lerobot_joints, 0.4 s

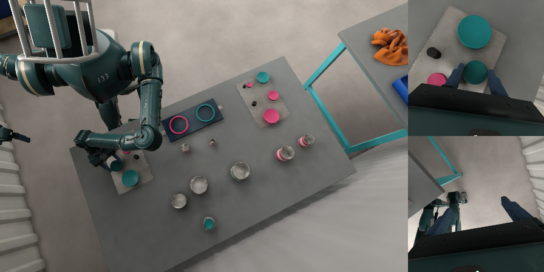R joints 24 120 -24 130 -67 75 -156, 281 -399 168, 0 0 -100, 0 -100 0, 110. L joints 90 0 -107 103 -115 98 -40, 405 -9 37, 44 30 -85, 56 -83 0, 54. Torso joints 330. Base. Camera 590 399 1146, -25 3 -97, 9 100 0
{"right_j1.pos": 24.0, "right_j2.pos": 119.6, "right_j3.pos": -24.5, "right_j4.pos": 129.7, "right_j5.pos": -67.3, "right_j6.pos": 75.1, "right_j7.pos": -155.7, "right_grip.pos": 100, "left_j1.pos": 90.4, "left_j2.pos": 0.5, "left_j3.pos": -107.3, "left_j4.pos": 103.4, "left_j5.pos": -114.9, "left_j6.pos": 97.6, "left_j7.pos": -40.5, "left_grip.pos": 49, "t1.pos": 329.9, "forward.pos": 0.0, "left.pos": 0.0, "turn_left.pos": 0.0}

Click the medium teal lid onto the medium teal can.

{"right_j1.pos": 24.0, "right_j2.pos": 119.6, "right_j3.pos": -24.5, "right_j4.pos": 129.7, "right_j5.pos": -67.3, "right_j6.pos": 75.1, "right_j7.pos": -155.7, "right_grip.pos": 100, "left_j1.pos": 91.9, "left_j2.pos": 1.5, "left_j3.pos": -106.0, "left_j4.pos": 104.5, "left_j5.pos": -113.6, "left_j6.pos": 98.3, "left_j7.pos": -41.2, "left_grip.pos": 39, "t1.pos": 329.9, "forward.pos": 0.0, "left.pos": 0.0, "turn_left.pos": 0.0}
